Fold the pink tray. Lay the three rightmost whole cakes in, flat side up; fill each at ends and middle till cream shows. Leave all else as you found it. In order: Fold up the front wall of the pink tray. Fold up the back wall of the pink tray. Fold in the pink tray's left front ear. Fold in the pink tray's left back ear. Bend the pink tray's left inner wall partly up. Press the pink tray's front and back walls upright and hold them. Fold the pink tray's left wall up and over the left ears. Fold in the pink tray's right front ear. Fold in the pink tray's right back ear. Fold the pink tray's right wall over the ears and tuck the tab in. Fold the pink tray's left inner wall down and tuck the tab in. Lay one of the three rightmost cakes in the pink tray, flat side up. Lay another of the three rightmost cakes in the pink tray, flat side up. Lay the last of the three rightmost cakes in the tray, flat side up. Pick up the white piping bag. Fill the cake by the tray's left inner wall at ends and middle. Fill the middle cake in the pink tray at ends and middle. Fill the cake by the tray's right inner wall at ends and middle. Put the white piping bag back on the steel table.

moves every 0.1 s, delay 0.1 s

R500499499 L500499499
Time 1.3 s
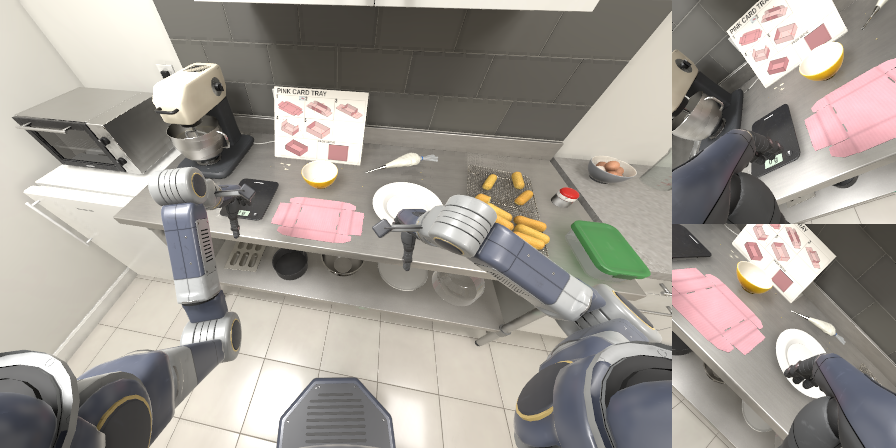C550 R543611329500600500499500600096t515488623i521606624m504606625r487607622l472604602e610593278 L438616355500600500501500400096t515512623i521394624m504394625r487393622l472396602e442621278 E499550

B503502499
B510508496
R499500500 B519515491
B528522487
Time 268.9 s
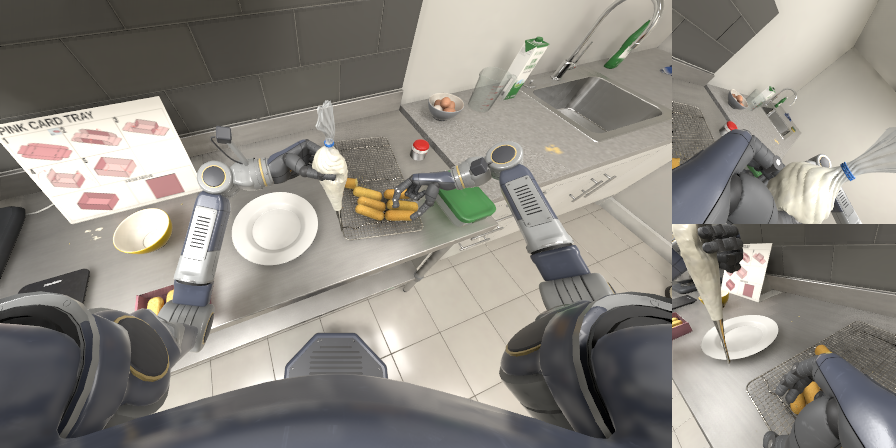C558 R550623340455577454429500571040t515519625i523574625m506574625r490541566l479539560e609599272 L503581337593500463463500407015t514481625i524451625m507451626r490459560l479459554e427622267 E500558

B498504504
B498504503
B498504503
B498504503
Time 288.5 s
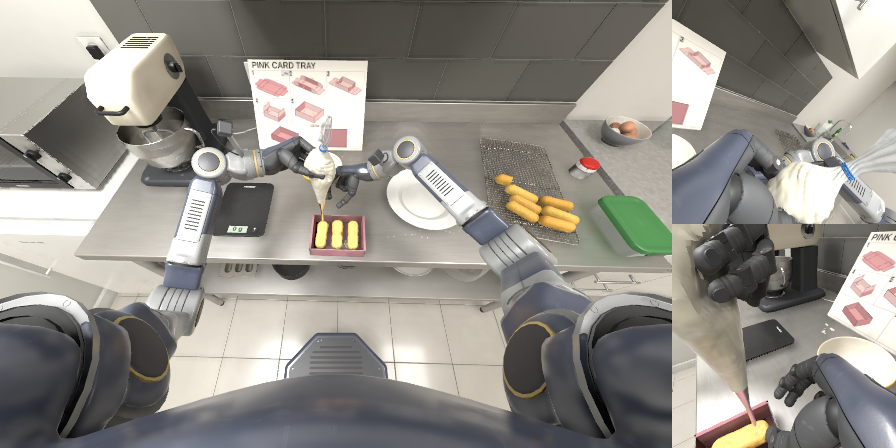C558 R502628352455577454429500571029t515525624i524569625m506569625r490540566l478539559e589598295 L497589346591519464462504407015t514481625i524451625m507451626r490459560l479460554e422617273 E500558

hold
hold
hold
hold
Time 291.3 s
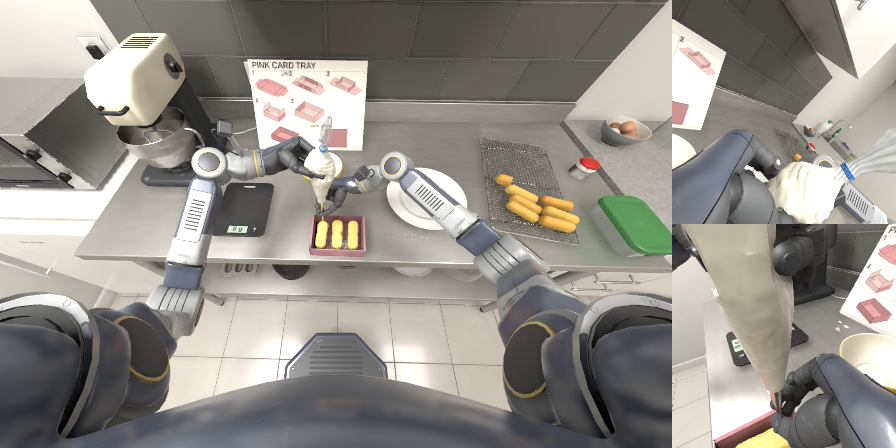C558 R494632344455577454429500571001t515540624i523555625m506555625r490541560l479540554e588602292 L497589346591519464462504407015t514481625i524451625m507451626r490459560l479460554e422617273 E500558

hold
R501500499t501505499r500501498l500501499 L500500500
R501502501 L501502501
R501505502 L501504501
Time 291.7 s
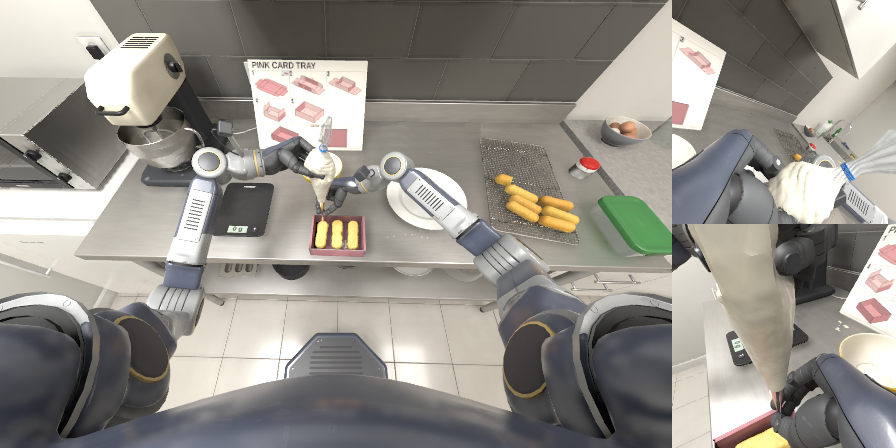C558 R494632345455577455429500571000t515540624i523555625m506555625r490542558l478541552e588602292 L497590347591519464462504407015t514481625i524451625m507451626r490459560l479460554e422617273 E500558

R500507500t501504499m500498499 L501507500
R500508499t501503499i500498500 L500508499
R500509498t501502499i500499500m500499499r500499501l501499501e499501499 L500509498
R500510498r500499502l501499502e499501499 L500509498
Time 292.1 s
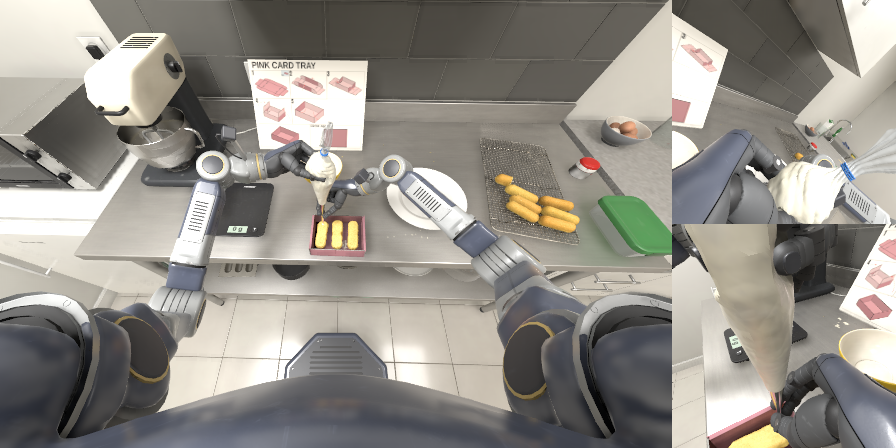C558 R494636345455577454429500571001t515540624i524555625m506555625r490542557l478541552e587603291 L497593347591519464462504407015t514481625i524451625m507451626r490459560l479460554e423618273 E500558

R501510499t501501500m500499500r500499503e498502499 L500509499
R501508499l500499502 L500508499
R500506499t500503499l500500501 L500506499
R500504499 L500504499
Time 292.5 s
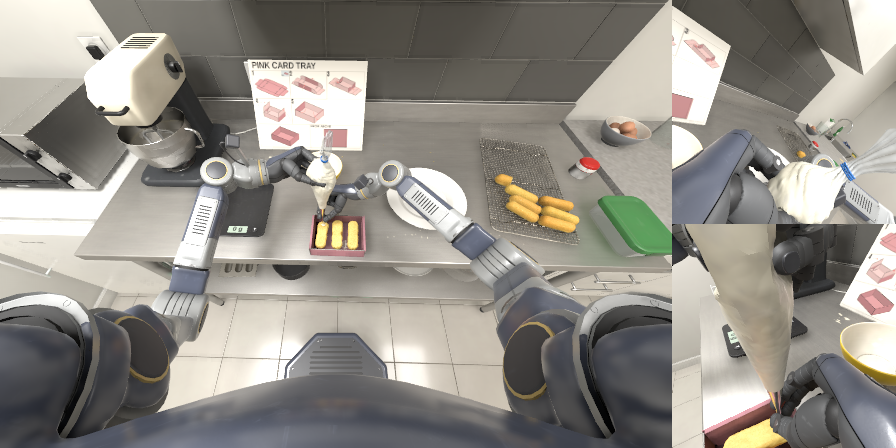C558 R494640345455577454429500571001t515539624i524555625m506555625r490541560l478540555e586604291 L497597347591519464462504407015t514481625i524451625m507451626r490459560l479460554e424619271 E500558

Rt500502499
Rt500501500l501500501
Rr500500501
hold
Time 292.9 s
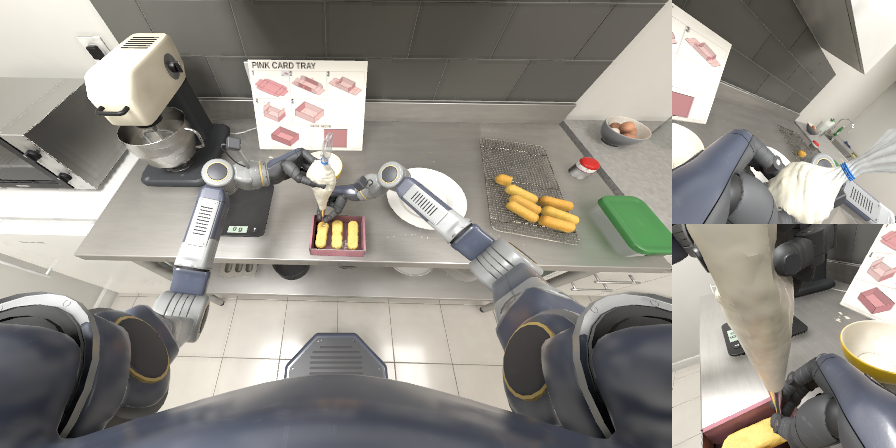C558 R494641345455577454429500571001t515539624i524555625m506555625r490541561l479540555e586605291 L497598347591519464462504407015t514481625i524451625m507451626r490459560l479460554e425619271 E500558

hold
Ri500499500r500500501l500500501
Rt500501500
Rm501500500r500499502l500499501
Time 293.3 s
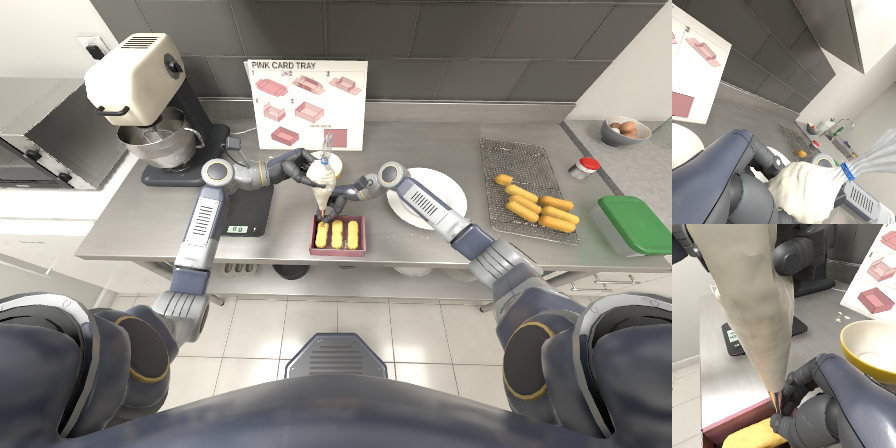C558 R494641345455577454429500571001t515539624i524555625m506555625r490541562l479540556e586605290 L497598347591519464462504407015t514481625i524451625m507451626r490459560l479460554e425619271 E500558

Rt501500500l500499501 Lt502483497i498506497m499507496r500500501
Lt503474494i496511496m498511494
Rr500500501l501500501 Lt504464489i494515493m497516491r500499499l500500499
Lt504465488m497515491r500499497l500499498
